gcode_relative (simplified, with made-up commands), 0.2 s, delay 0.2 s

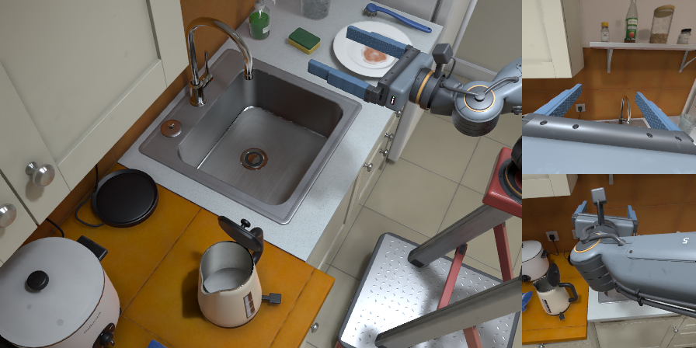R 493 200 1495, 99 -15 -7, -16 -98 -13, 128. Camera 279 930 2189, 25 -50 -83, -89 -45 1

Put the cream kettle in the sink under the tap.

G91 G1 X3.1 Y2.4 Z-5.1 A-0.9 B0.7 C1.0 S88.0
